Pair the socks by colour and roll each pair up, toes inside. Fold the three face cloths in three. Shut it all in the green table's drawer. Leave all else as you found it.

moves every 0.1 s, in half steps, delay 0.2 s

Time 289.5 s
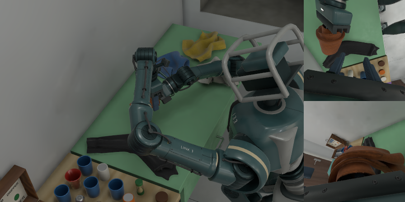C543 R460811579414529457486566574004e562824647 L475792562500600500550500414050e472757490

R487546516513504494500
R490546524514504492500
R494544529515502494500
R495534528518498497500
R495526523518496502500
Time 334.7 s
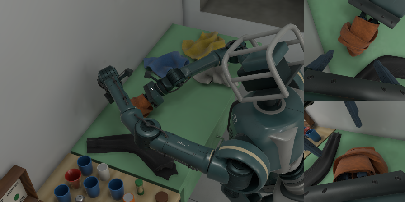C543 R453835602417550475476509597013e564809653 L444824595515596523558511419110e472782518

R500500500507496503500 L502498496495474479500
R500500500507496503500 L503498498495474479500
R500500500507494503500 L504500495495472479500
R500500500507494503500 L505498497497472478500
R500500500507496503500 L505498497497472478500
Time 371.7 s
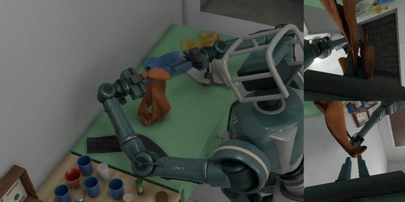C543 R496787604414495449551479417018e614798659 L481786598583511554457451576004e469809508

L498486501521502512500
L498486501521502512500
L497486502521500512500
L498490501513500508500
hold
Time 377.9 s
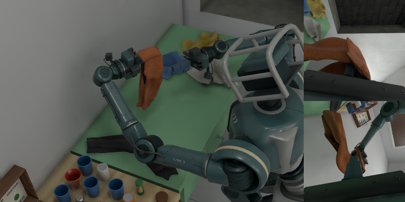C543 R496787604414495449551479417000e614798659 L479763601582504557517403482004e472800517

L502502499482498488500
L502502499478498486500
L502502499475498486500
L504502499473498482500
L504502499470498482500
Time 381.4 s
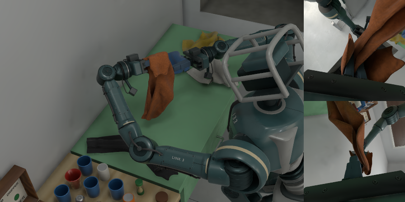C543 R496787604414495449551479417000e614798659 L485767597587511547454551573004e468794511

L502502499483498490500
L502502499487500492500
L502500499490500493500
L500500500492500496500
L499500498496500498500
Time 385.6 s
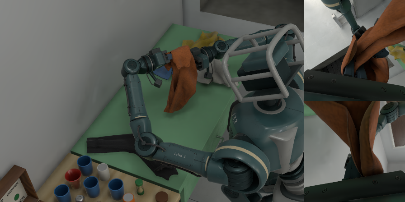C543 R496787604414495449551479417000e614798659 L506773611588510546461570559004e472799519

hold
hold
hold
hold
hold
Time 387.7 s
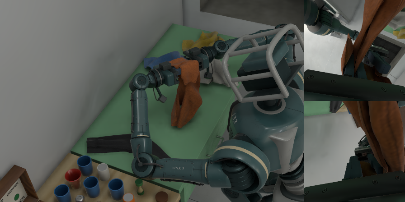C543 R496787604414495449551479417000e614798659 L512782600586512550449522583004e469811507

L502524496530502518500
L500524497530502518500
L500520497526502516500
L502516499521502512500
L500514500514502510500
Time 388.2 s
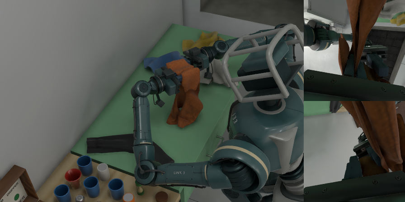C543 R496787604414495449551479417000e614798659 L512788599585512551450488586004e471818505

L500508500509500506500
hold
hold
L500502500
hold
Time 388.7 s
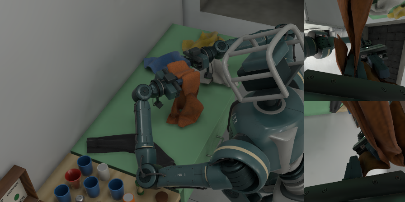C543 R496787604414495449551479417000e614798659 L513791598584512552452474584004e472821505

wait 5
L500500500501500502500
hold
L498502501504500502500
hold
L498504501504502502500
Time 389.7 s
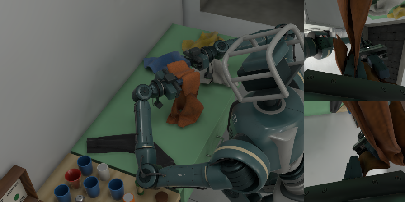C543 R496787604414495449551479417000e614798659 L512791598584512552452473584004e472822505

L500504503505502504500
L500504503507500503500
L498504501507500503500
L498504501508500504500
L500506503509500506500
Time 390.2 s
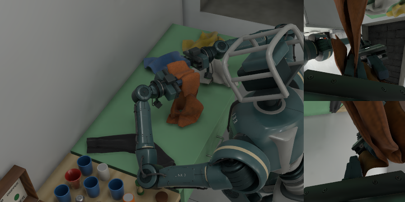C543 R496787604414495449551479417000e614798659 L512792599584512552453468582004e473823505

L500506503509500506500
L497506502509500506500
L497508502510500507500
L498508504512502506500
L498508504512502506500
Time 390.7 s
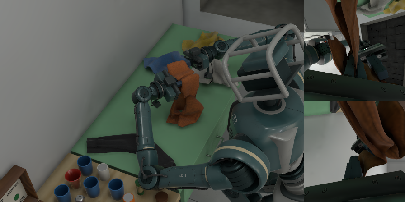C543 R496787604414495449551479417000e614798659 L512794600584512553455459579004e473824505

L496508505513500508500
L496508505514500510500
L496510505514500510500
L497510507516502508500
L496508508516502508500
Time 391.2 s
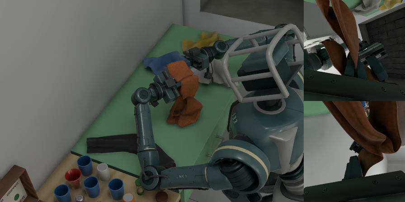C543 R496787604414495449551479417000e614798659 L511796601583511554460446574004e475826506

L495508506516500508500
L496506505517500510500
L496506508515500511500
L496506508514500510500
L495506506516502508500
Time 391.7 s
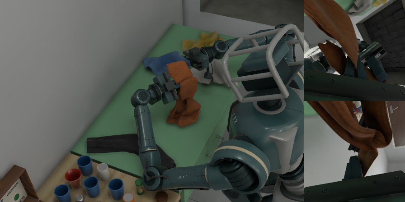C543 R496787604414495449551479417000e614798659 L510799603583510555466432565004e476829507

L495506506516502508500
L496504508515500511500
L494504509515500511500
L494502509516500508500
L494502509516502508500
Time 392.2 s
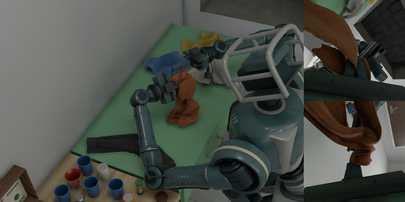C543 R496787604414495449551479417000e614798659 L508800605583510556473421554004e478830509

L495502511517502510500
L495502511517500510500
L495504511516500508500
L493504510514500510500
L494502512514500510500
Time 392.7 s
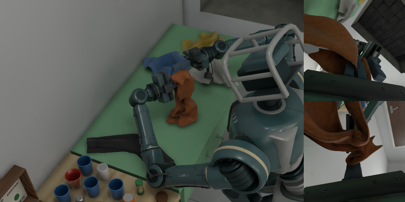C543 R496787604414495449551479417000e614798659 L507801608582508556481411542004e479830512

L495500511517502510500
L494502512517502510500
L494502512516500508500
L494502512514500510500
L493502510514500510500
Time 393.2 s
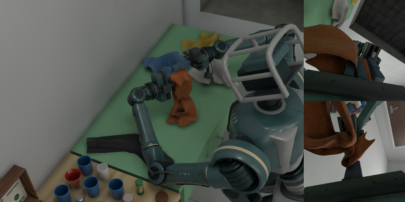C543 R496787604414495449551479417000e614798659 L505802611582507557489405528004e481830515

L493502510516500508500e500494507
Re496510498 L493502510517502510500
L493502510514502510500
L495500506508500504500
L498500501
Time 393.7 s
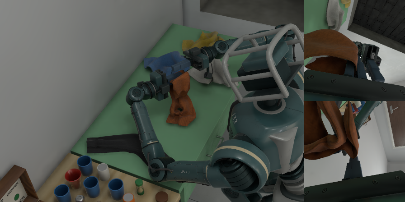C543 R496787604414495449551479417000e613799659 L503802614582506557498401514004e482829518

hold
hold
hold
hold
hold
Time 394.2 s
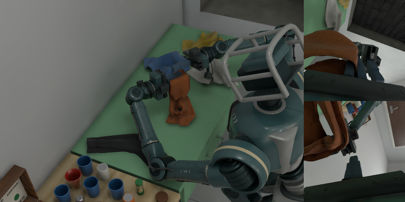C543 R496787604414495449551479417000e613799659 L503802614582506557499401512004e482829518

L496502505508500504500
L491504509514500510500
L491506511515502511500
L493504510517502510500
L493504510516500508500
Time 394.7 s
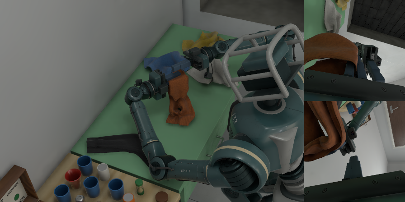C543 R496787604414495449551479417000e613799659 L501803615582506557503400505004e482829519

L490506510516500508500
L488506511517500510500
L489506513514500510500
L488506511514500510500
L489504508517502510500
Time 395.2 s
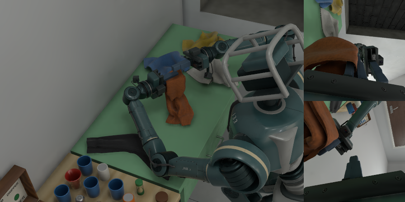C543 R496787604414495449551479417000e613799659 L499804618582504557512401490004e484828522

L489502508517502510500
L486500508513500508500
L477496502506500505500
L471490494
L465484486
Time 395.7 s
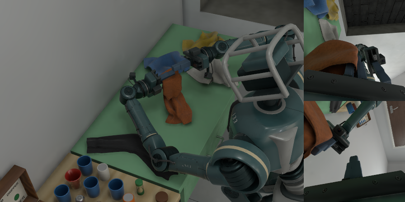C543 R496787604414495449551479417000e613799659 L495805621582503557520405477004e485825526

L459480477
L459474473
L461472473
L473470475
L481470477
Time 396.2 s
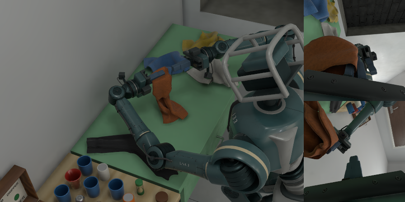C543 R496787604414495449551479417000e613799659 L485800615582504557520405476004e481819525

L488470479
L490468483499500498500
L490466483
L493464483499500498500
L494464485
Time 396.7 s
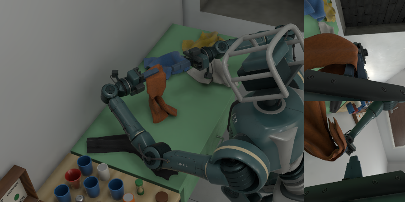C543 R496787604414495449551479417000e613799659 L480791609582503557520405477004e478815522

L494462485499500498500e486480488
L495464486e487480489
L496464488
L497466490499500498500
L496468491
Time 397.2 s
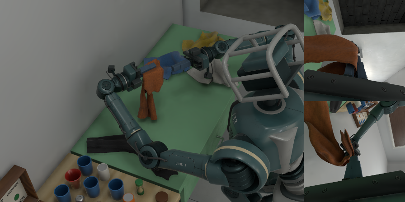C543 R496787604414495449551479417000e613799659 L479781605582503557519404478004e475811520

L497470492
L500470493500500500500
L501472494
L499474496
L500478497497500500500
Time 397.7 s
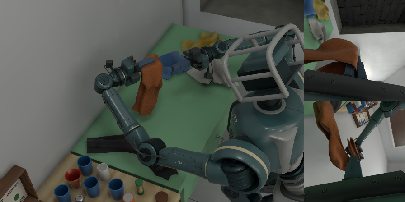C543 R496787604414495449551479417000e613799659 L478772603582503557518404479004e474807519

L502480496
L502482499
L502484499
L502488499
L500492497
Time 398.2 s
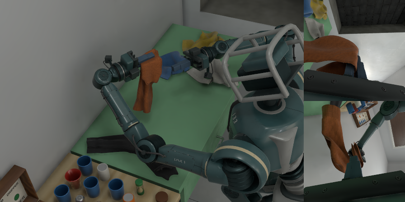C543 R496787604414495449551479417000e613799659 L478767602582504557518404480004e473803520

L500494500
L500496500
hold
hold
hold
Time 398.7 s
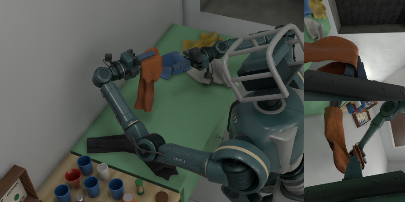C543 R496787604414495449551479417000e613799659 L478765602582504557518404480004e473802520

hold
hold
hold
hold
hold
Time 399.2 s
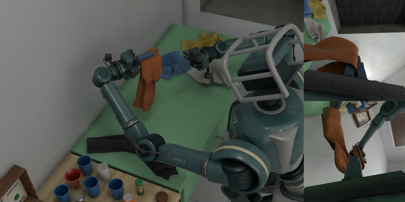C543 R496787604414495449551479417000e613799659 L478765602582504557518404480004e473802520

hold
hold
hold
hold
hold
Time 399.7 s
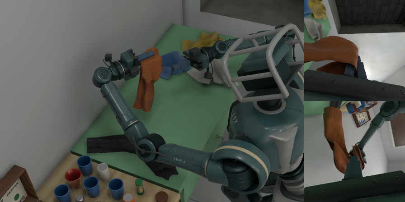C543 R496787604414495449551479417000e613799659 L478765602582504557518404480004e473802520

hold
R500500500500500500540 L501502502
L500504503
L499508506
R497500500 L500512507
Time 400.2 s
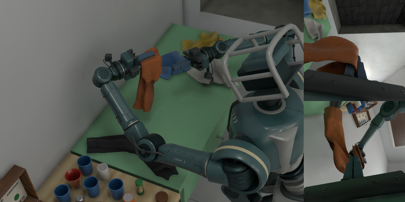C543 R496787604414495449551479417006e613799659 L479765602582504557518404480004e473802520

L504514509
R497500500 L505514511
R496500498 L506510513
R495500496 L506506513
R494500495 L508504511
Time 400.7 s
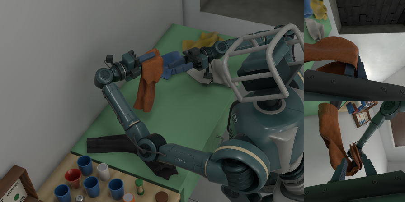C543 R496787604414495449551479417040e613799659 L479768604582504557518404480004e474803521

R490498493 L511504512
R486498490 L515502511
R483498490 L517502510
R480500489 L520502511
R479500488 L521500509
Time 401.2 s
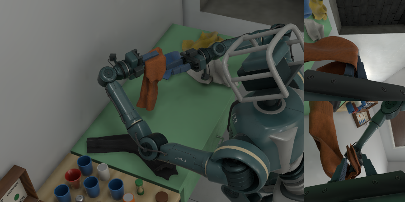C543 R493787602414495449551479417040e609798660 L482769608582504557518404480004e475804523

R479498488 L521500509
R482498488 L520500508
R487500492 L513500505
R491500494 L508500504
hold
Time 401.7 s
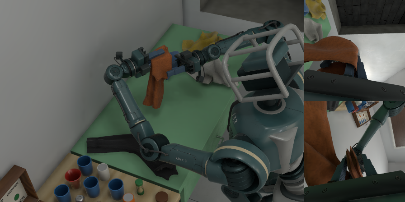C543 R487786599414495449551478417040e602794661 L488770610582504557518404480004e476806524

hold
hold
hold
hold
hold
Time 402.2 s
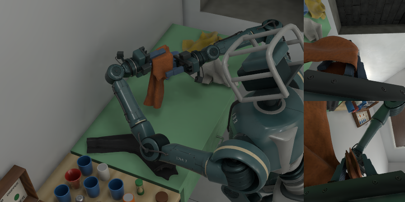C543 R487786599414495449551479417040e601793661 L488770611582504557518404480004e477807524

hold
hold
hold
hold
hold
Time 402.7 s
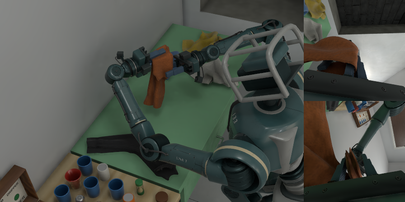C543 R487786599414495449551479417040e601793661 L488770611582504557518404480004e477807524

hold
R500500500500500500460
hold
hold
hold
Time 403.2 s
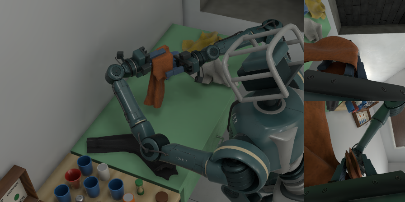C543 R487786599414495449551479417035e601793661 L488770611582504557518404480004e477807524

hold
hold
hold
hold
hold
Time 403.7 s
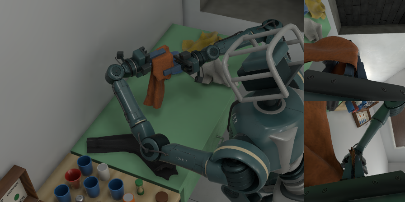C543 R487786599414495449551479417004e601793661 L488770611582504557518404480004e477807524

hold
hold
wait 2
L500502500499500498500
L498504501495500496500
L498506504491500494500
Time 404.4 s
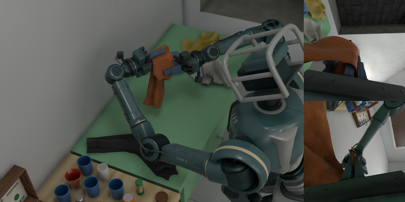C543 R487786599414495449551479417004e601793661 L488770611582504557518404480004e477807524

L497508507488500494500
L496512508483498490500
L496516508478498486500
L493520507474498484500
L493520507470498482500
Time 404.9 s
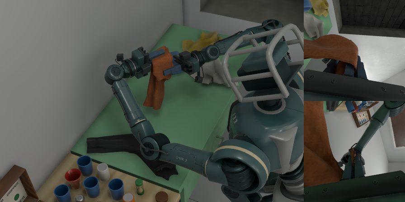C543 R487786599414495449551479417004e601793661 L488772612582504557512401490004e477806525

L495520506470498482500e495494496
L498520504470498482500
L498520501467498482500
L500520500467498482500
L499522498470498482500
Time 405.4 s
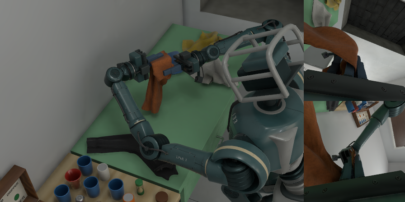C543 R487786599414495449551479417004e601793661 L486777614582506557495402517004e476806524

L499522498470498482500
L500520497469498480500
L500520497469498480500
L499518498469500480500
L499516498470500482500
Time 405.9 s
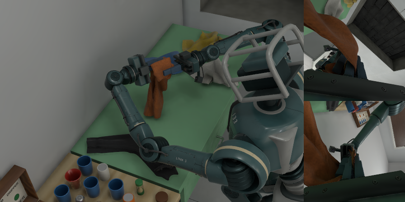C543 R487786599414495449551479417004e601793661 L486783613582509556478414545004e476808523

L502516499468498483500
L500518497467498482500
L501516494469498480500
L503516493470498482500
L504514492470498482500
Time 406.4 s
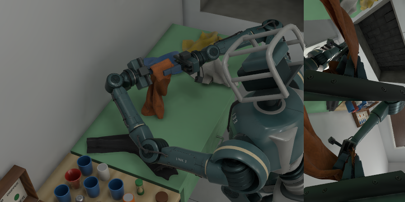C543 R487786599414495449551479417004e601793661 L486788613583511554464436568004e476809522

L504512492470498482500
L504512492471498484500
L504510492475500486500e495500486
L504508492482500488500
L503506493486500490500
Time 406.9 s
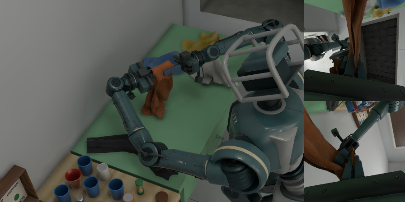C543 R487786599414495449551479417004e601793661 L487791611584512553454464581004e475811520

L502504496488500494500
L502502499493500497500
hold
hold
hold
